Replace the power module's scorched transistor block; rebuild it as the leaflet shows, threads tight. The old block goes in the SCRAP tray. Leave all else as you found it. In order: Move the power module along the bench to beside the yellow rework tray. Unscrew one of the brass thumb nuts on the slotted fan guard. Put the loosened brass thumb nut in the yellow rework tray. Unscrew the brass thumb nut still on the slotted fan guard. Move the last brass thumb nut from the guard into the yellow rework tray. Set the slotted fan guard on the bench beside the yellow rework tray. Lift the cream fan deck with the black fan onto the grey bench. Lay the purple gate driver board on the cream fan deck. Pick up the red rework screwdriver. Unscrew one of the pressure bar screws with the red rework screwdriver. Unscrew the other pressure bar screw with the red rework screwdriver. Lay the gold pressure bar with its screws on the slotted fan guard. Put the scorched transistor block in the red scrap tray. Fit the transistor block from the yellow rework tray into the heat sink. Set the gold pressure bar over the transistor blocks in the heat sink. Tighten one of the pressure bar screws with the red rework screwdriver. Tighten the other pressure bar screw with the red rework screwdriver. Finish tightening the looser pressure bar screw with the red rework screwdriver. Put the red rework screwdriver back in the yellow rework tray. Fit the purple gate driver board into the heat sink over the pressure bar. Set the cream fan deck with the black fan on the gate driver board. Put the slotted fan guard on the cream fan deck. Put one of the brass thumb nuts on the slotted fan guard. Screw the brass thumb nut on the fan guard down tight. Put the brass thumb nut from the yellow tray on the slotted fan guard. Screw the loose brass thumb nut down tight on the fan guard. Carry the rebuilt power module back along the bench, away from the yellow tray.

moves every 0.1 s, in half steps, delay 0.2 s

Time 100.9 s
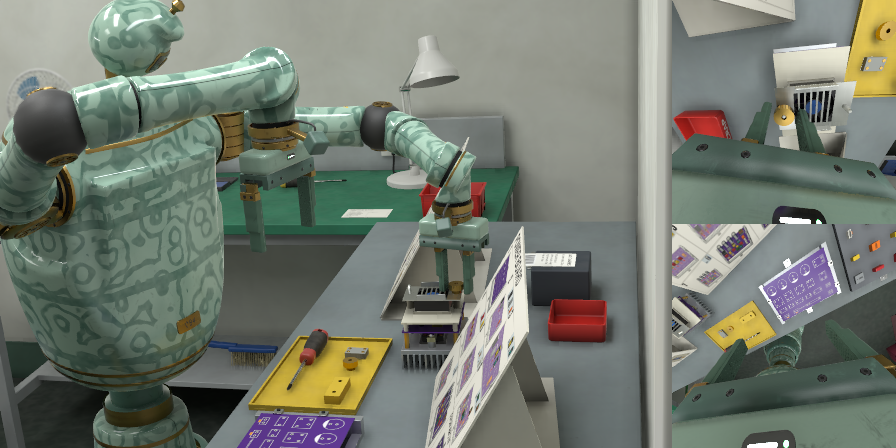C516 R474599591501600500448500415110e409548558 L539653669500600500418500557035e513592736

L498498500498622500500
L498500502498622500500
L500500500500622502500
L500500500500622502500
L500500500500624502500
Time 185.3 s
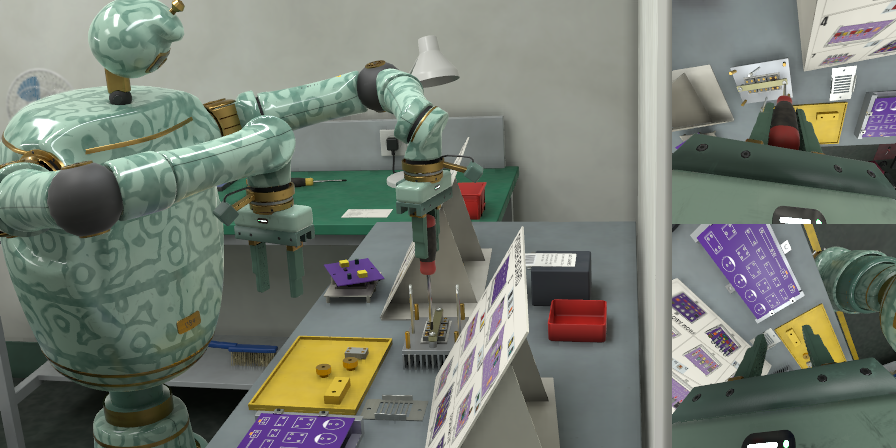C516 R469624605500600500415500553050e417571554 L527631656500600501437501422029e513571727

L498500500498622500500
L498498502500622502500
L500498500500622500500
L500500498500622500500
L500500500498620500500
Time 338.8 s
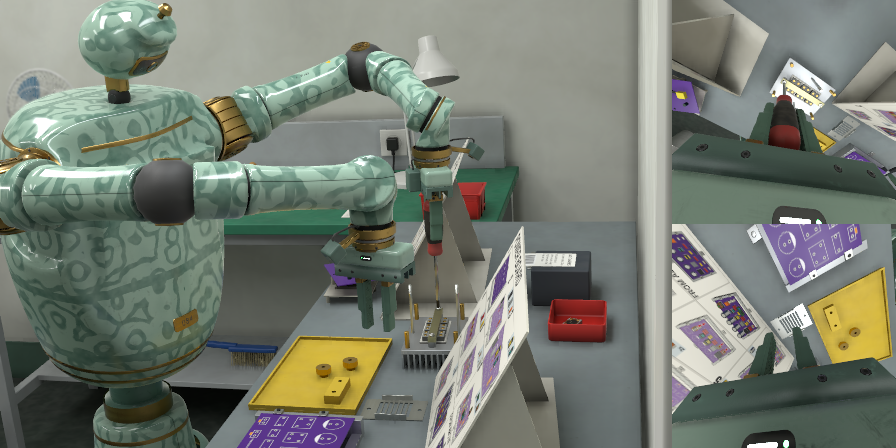C516 R504642607500600500413500549025e437578583 L532633685498600500514500401029e507566752

hold
hold
hold
L500504500498538501500
L500504500498578501500
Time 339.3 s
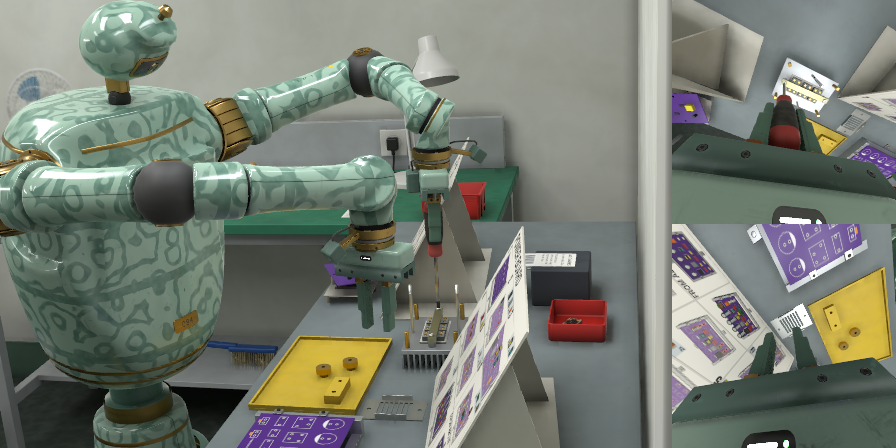C516 R504642607500600500413500549025e437578582 L532633685498600501501501400029e508568752

L498504501498606501500
L498504501498618501500
L500504500498624501500
L500504500497624504500
L500504500497624504500e500514504
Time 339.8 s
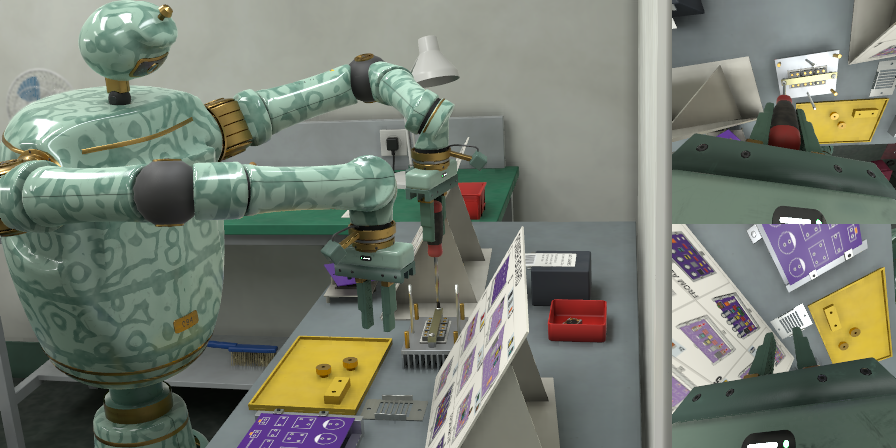C516 R504642607500600500413500549025e437578582 L532633685499600502438501421029e508571752

L498504501496624502500
L497504499496624502500
L499504498499624503500
L499504498499624503500
L497504499497624504500
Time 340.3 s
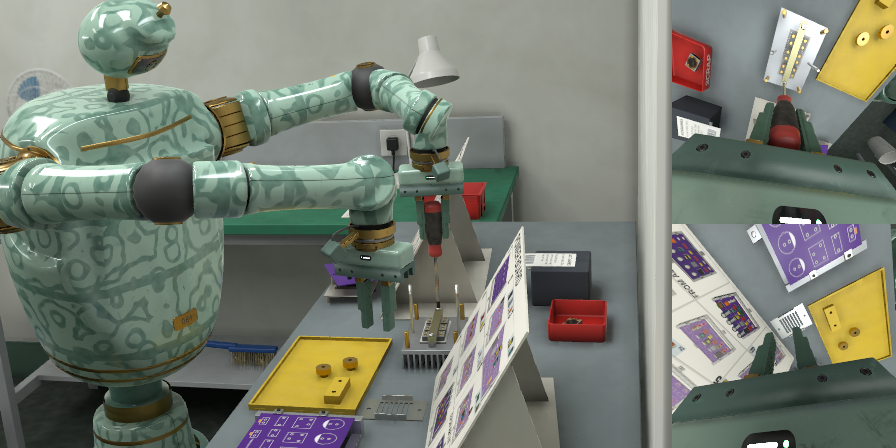C516 R504642607500600500413500549025e437577583 L532633685501600502402501520029e509576753

L497504499497624504500
L497504499497624504500
L497504499497624504500
L497504499497624504500
L497504499497624504500
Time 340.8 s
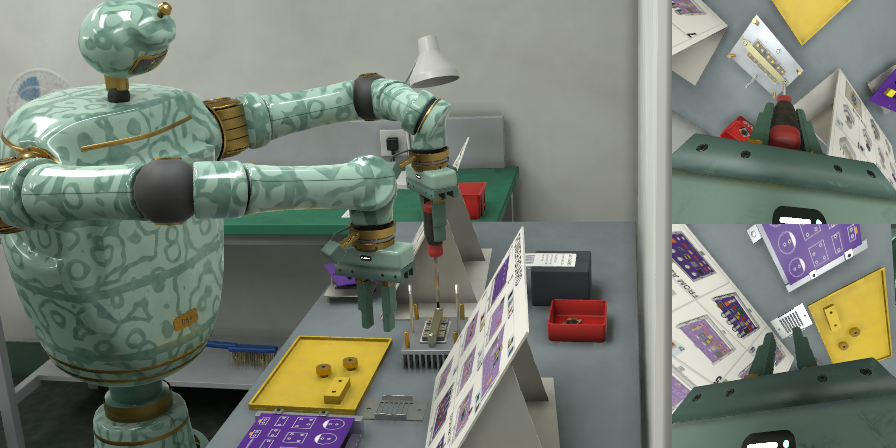C516 R504642607500600500413500549025e437577583 L532633685502600501473500596029e509581753

L497504499499624503500e499514503
L497504499499624503500
L497504499499624503500
L498504501499620503500
L496502502499606503500
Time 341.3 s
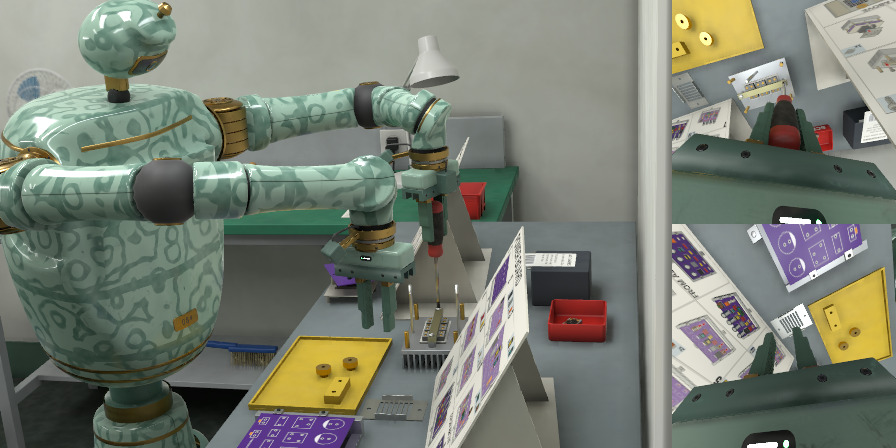C516 R504642607500600500413500549025e437578583 L532633685502600499574499568029e509585754

L498494501499562503500
L498486501499508503500
L498486501500450500500
L498492501502406499500
L500498500502386499500
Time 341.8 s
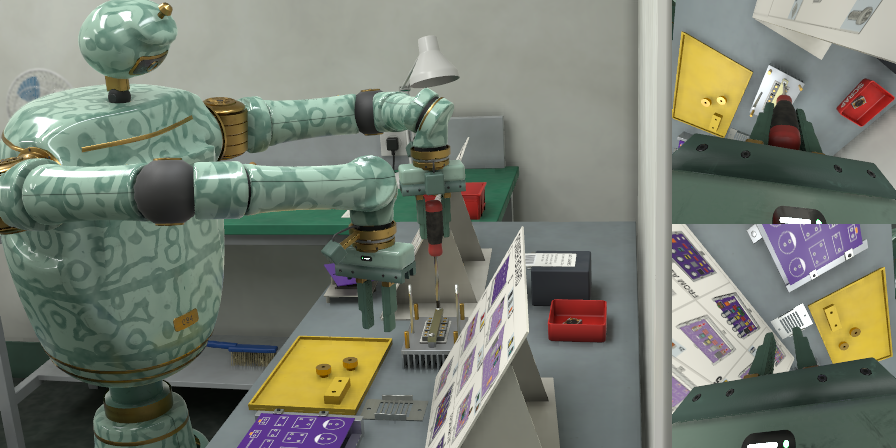C516 R505642607500600500413500549025e437577583 L532632685500600498600501508029e509588754

L500498500501380497500
L500498500501380497500e499474503
L498498501501380497500
L498498501502378499500
L498498501500378500500
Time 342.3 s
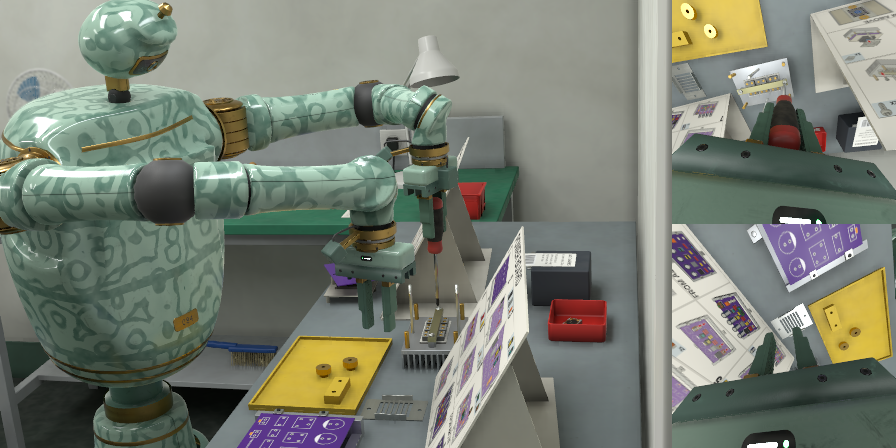C516 R505642607500600500413500549025e437578583 L532632685502600499550500587029e509583754

L498498501500378500500
L498498501502380499500
L498498501502380499500
L500498500502378499500
L498498501502378499500
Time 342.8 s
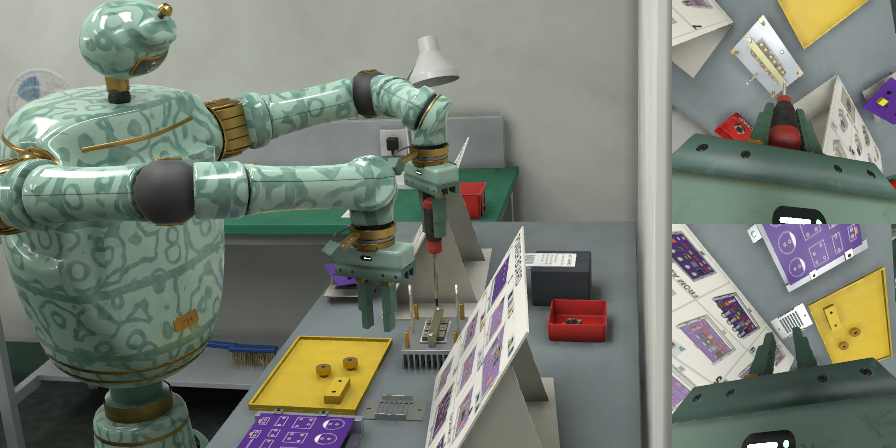C516 R504642607500600500413500549025e437578583 L532632685501600501445500584029e509578754

L498498501501378497500
L498498501501378497500e499476498
L497498499502380499500
L497498499500380500500
L497498499500378500500
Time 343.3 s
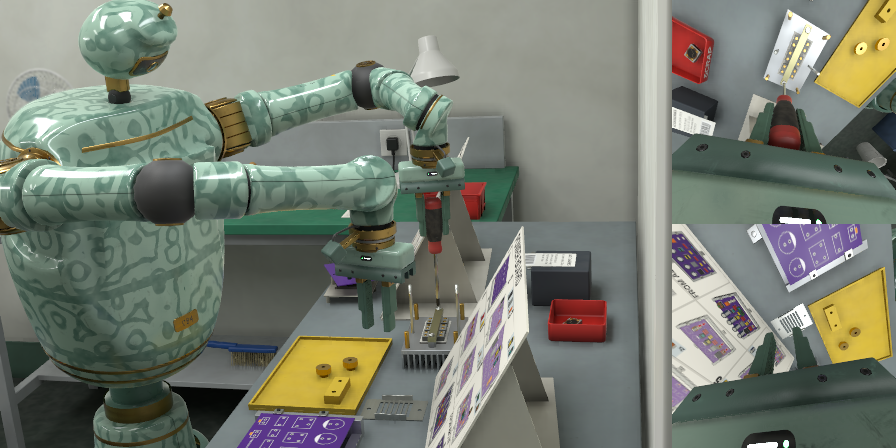C516 R504642607500600500413500549025e437578583 L532632685500600502401500488029e508574753

L498498501502378499500
L500498500502380499500
L500498500501386497500e495474498
L497500499501398497500
L497506499500434500500
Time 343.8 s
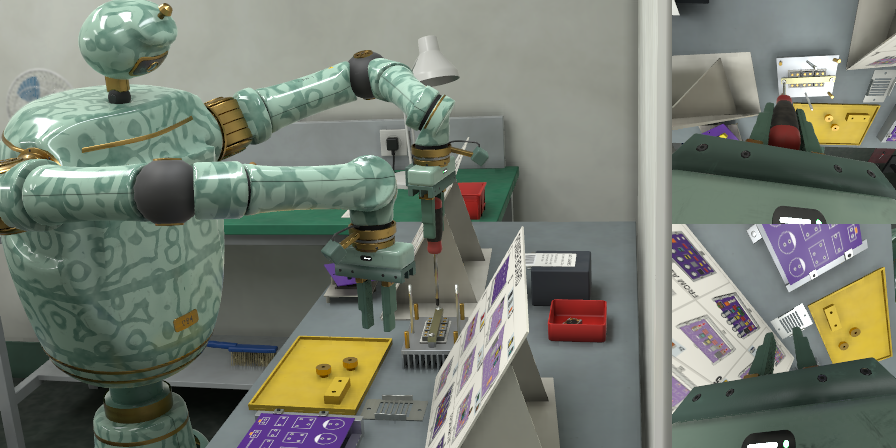C516 R504642607500600500413500549025e437578583 L532632685498600501465500406029e508569752

L498514501500474500500
L501512502500508500500
L498506501498528501500
L498504501498524501500
hold
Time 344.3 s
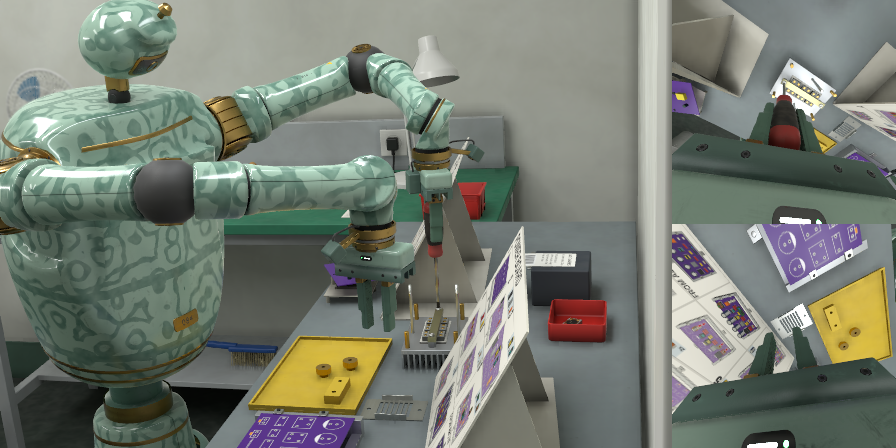C516 R504642607500600500413500549025e437578583 L532633685499600500511500401029e507566752

hold
L498504501498540501500
L498504501498580501500
L498504501498606501500
L499504498499616503500
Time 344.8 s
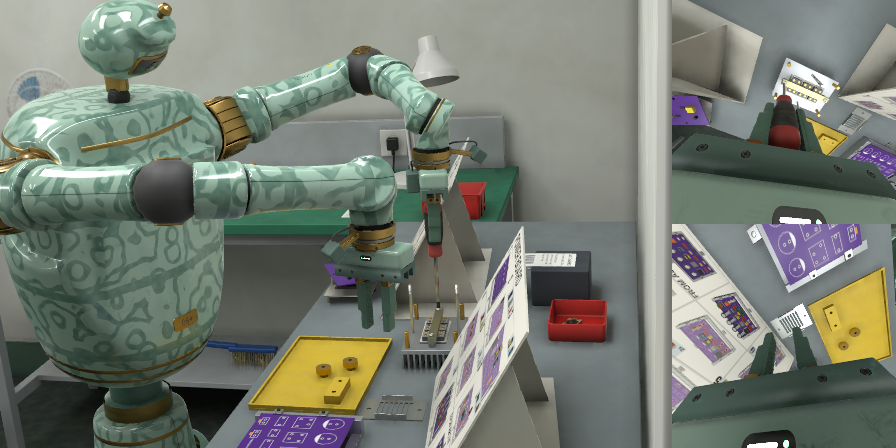C516 R504642607500600500413500549025e437578583 L532633685499600500491500400029e508567752

L499504498499622503500
L500504500497624504500
L498504501496624502500
L498504501496624502500
L497504499496624502500e500514504
